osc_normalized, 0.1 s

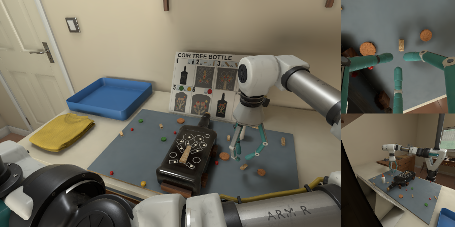R 522 -302 73, -1 1 -100, -80 -61 0, 21, tips 0 -17 199, 15 9 199, -14 8 199. Camera 5 -362 576, 71 43 -55, 48 -87 -7

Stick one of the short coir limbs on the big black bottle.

[0.001, -0.001, -0.003, 0.000, 0.000, 0.000, 0.72, 0.000, 0.000, 0.000, 0.000, 0.000, 0.000, 0.000, 0.000, 0.000]
